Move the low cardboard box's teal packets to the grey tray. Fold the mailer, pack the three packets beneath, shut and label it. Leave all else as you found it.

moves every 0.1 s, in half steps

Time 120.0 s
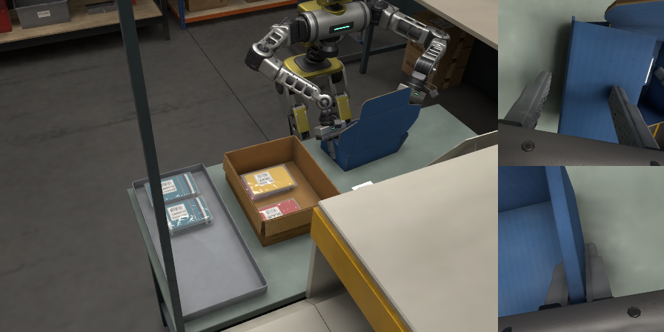C541 R577793600523588458412499452009e505719653 L636774631463585462421449465060e689735716

L459510478497502506500
L464510478497502506495
L469510480
L473512483503500496496
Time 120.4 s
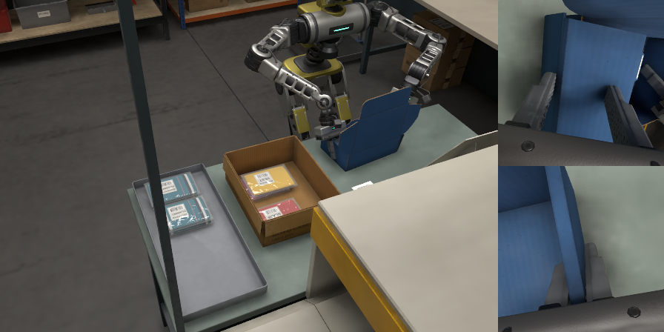C541 R578793600523588458412499452009e504719653 L628775627458582460423445468051e685738712

L483520489510496481500
L493528495517492468495
L502532499518492461500
L501536497514492459495
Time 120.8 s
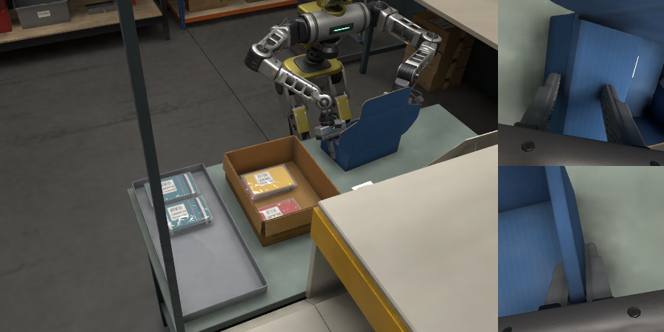C541 R578793600523588458412499452009e505719653 L626779626478592467415465460043e676733705

L504534498510490459500
L503536501504490460494e456480476
L505534502498490461495
L504534500490492464491
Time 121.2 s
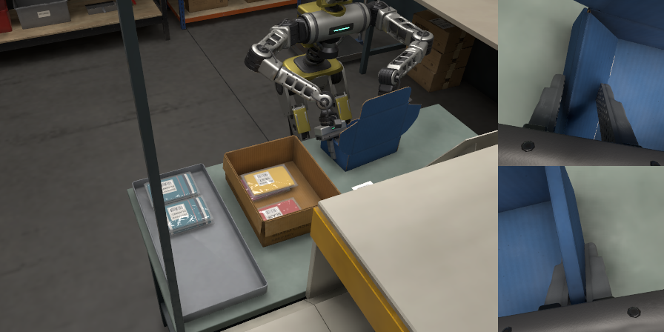C541 R578793600523588458412500452009e505719653 L627785626509595469412493453034e666728699

L508528503481494472500
L506526503475498482490
L509528504484500490500
L507528505
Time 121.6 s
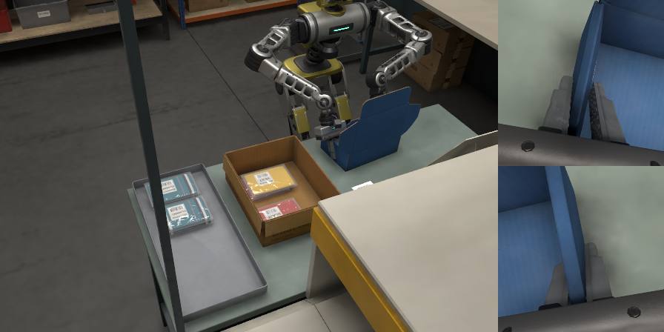C541 R578793600523588458412500452009e505719653 L628788627524586455413499451018e667728699

L506522503
hold
hold
hold
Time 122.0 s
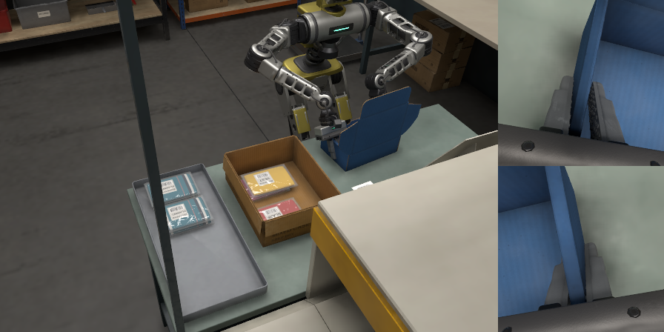C541 R578793600523588458413500451009e505719653 L628790627524586455413499451017e667729700

L505508502504500498497
L505508502504500498496
L506506499502498499509
L504506500
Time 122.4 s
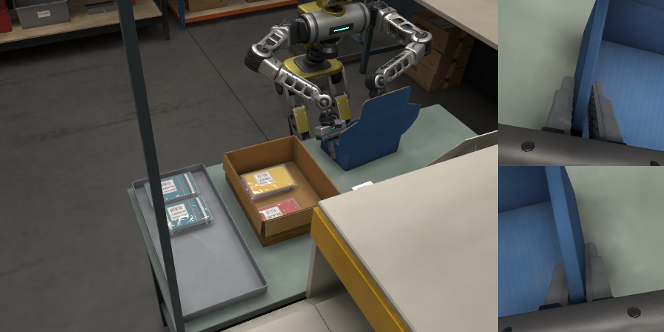C541 R578793600523588458413500451009e504719653 L628790627524586456413499451016e667729700

L504506500502498499497
L504506500502500499496
L504506498502502499500
hold
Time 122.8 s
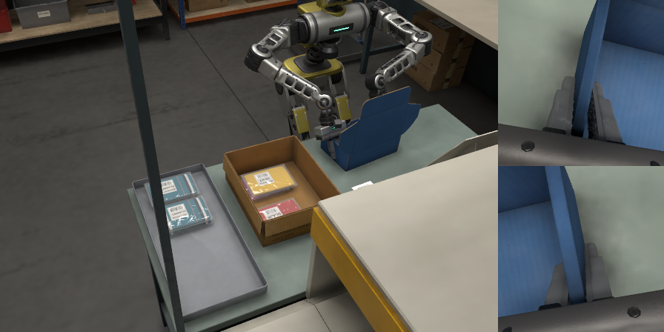C541 R578793600523588458413500451009e505719653 L629790628524586456413500451014e667729700

hold
L504506498502502499496
hold
L502506499501500502500
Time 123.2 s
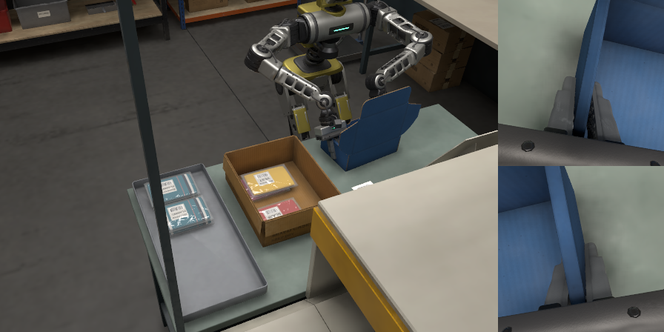C541 R578793600523588458413500451009e505719653 L629791628524586456412500452013e667729700

L502506499501500502497
L501504497502500499497
L501504497502500499497
L501504497500500500497
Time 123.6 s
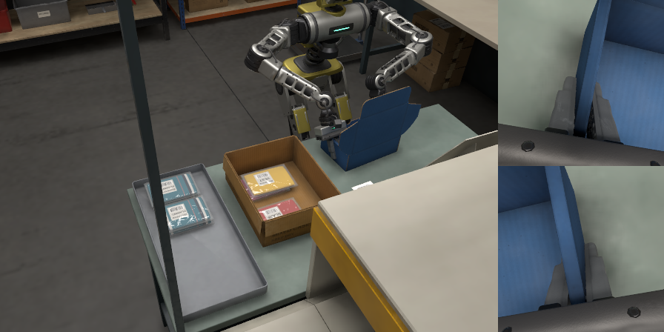C541 R578793600523588458413500451009e504719653 L629791628524586456412500452012e668729700

L501504497500500500497
hold
L501504497500500500497
hold
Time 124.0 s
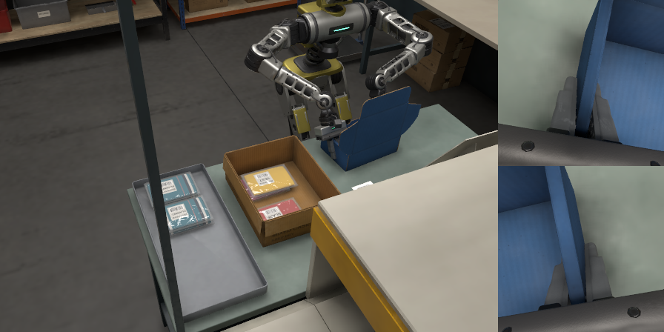C541 R578793600523588458413500451009e504719653 L629791628524586456412500452010e668729700

hold
hold
hold
hold
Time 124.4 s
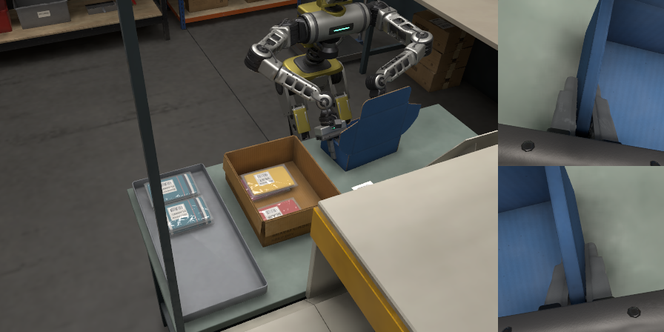C541 R578793600523588458413500451009e504719653 L629791628524586456412500452009e668729700

L498504496503500501497
L498504496503500501497
L498504496500500500497
hold
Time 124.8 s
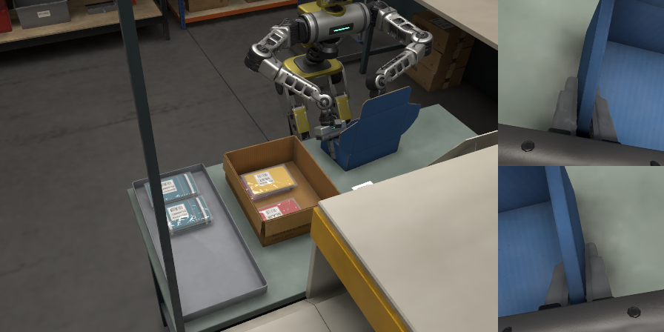C541 R578793600523588458413500451009e504719653 L629791628524586456412500452009e668729700

L498510496500500500497
L498518496
L498526496
L498532496
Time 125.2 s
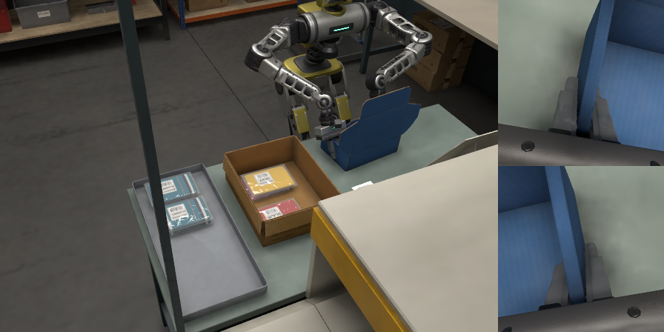C541 R578793600523588458413500451009e505719653 L629791628524586456412500452009e668730700

L498534496
hold
hold
L498532496
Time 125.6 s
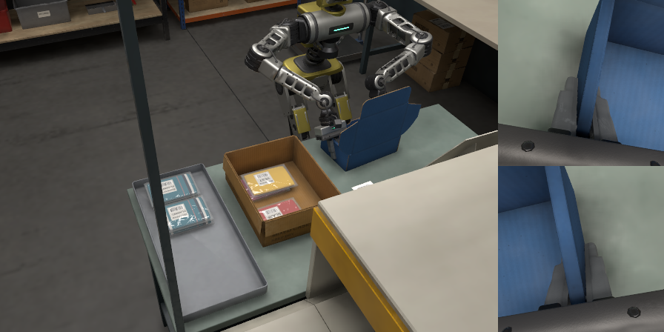C541 R578793600523588458413499451009e505719653 L629791628525585454412500452009e668730700

L498534496504500503506
L498540496e495512498
L498544496
L500548496
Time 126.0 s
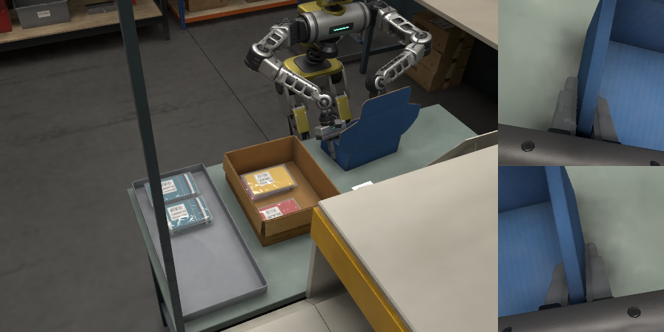C541 R578793600523588458413500451009e505719653 L629792628525586456413500452009e667730700

L500552496
L499552494500502500506
L501552493
hold
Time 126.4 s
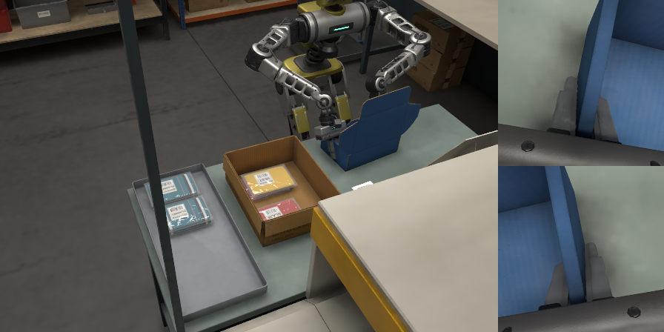C541 R578793600523588458413499452009e505719653 L629793628524587457412500452010e667730700

hold
L501550493497500499500
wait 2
R501512497496500497526 L500526496497500499525
R498504496 L498506496
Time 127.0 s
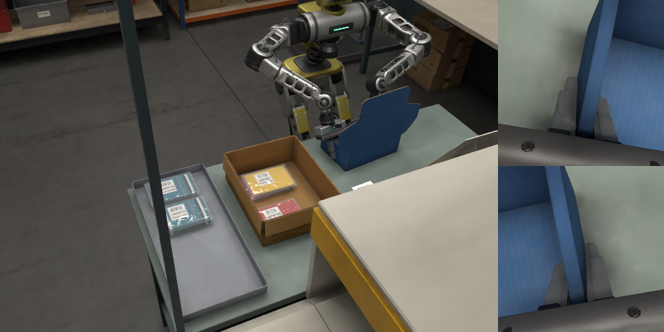C541 R578793600523588458412499452024e505719653 L629793628523588458412500452014e667730700

R498494496495500496500 L498492496
R497480499 L497476499
R490450516e490496507 L490448516e508464503
R484422533e459470526 L482424534e511448508
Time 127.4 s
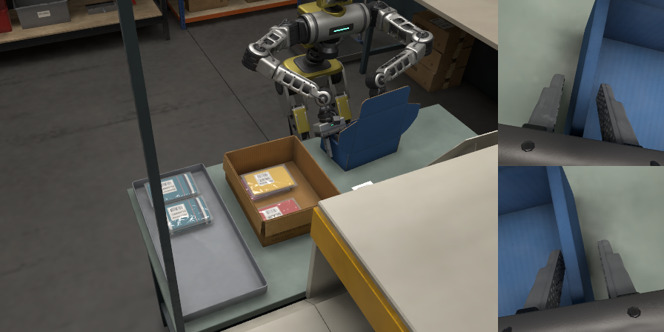C541 R576788602524587457412500452035e501718655 L628787629523587457412500452034e668727700

R477414542499498498500 L479414542499502498500
R478422541502490504500 L480420540504510498500
R484446531504462516500 L483446529513538495500
R491468521506436524500 L487468518523564492500
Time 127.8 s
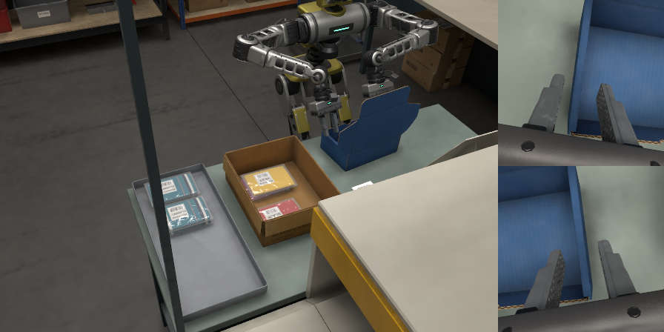C541 R572771610525588460420496441035e493713661 L623771637520588457407503464034e672717703

R495478516509424527500 L488478515529576491500
R493478517510422528525e515482494 L489478517529578491525
R491476518509420529500 L490478516529580491500
R490476516507420530500 L493478517529580491500e495492498
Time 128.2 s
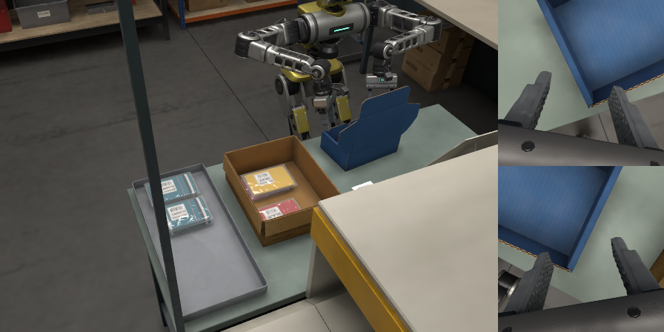C541 R570766614523596481468489406060e495710660 L621766641504596471404511524059e674715704

R490478514509420529500 L491478518529578491500e486488494
R490478514509420529500 L492476520529578491500e476490488
R487478514509422529500 L494476519529580491500e470492486
R486478512508428528500 L496478518526574493500
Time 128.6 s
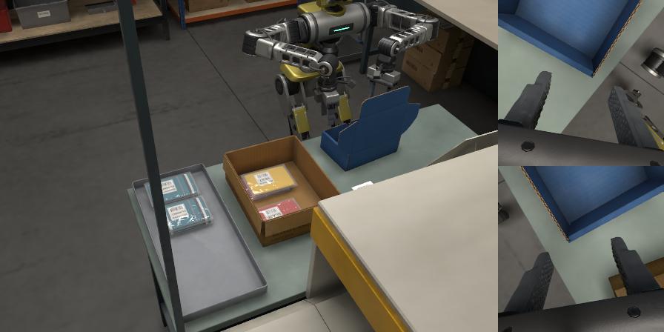C541 R568760617507600497529495404060e503706657 L619760645499600493435505576059e669713702

R492486506504454516500 L498486510516546496500
L500496504505516497500
hold
R500500500 L500502500
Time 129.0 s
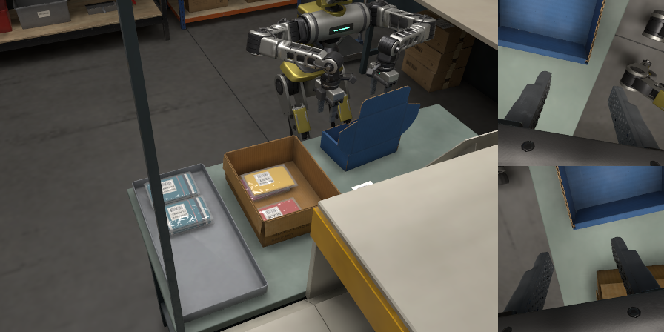C541 R567758618500600500548500412060e505705656 L619758647500600500452500588059e666713701

B499500499
R500500500500500500500 B493500492
B483500480
R496500502 B471501466
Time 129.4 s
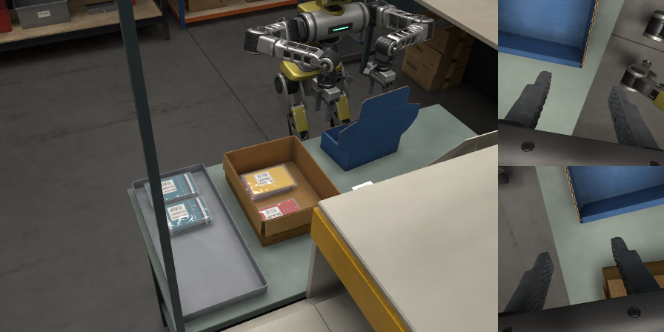C541 R562759621500600500546500411060e501705661 L615759648500600500454500589059e664713701

L496498502 B460502453
R496500502 B452503442
L496500502 B445503434
B441503430
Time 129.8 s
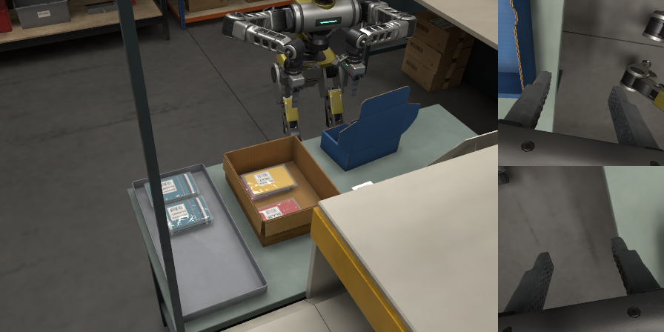C541 R532759646500600500530500404060e479705695 L589759663500600500470500595059e646713707

R499498503 B440504428
B441504429
L502500499 B445504433
B451503441
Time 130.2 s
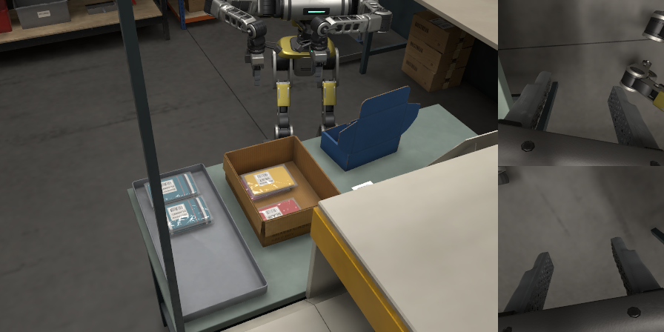C541 R500758684500600500508500400060e460705744 L560758689500600500492500600059e625713719

B459502450
B469501462
R501502497 B480501475
R503502496 L503502496 B492500489
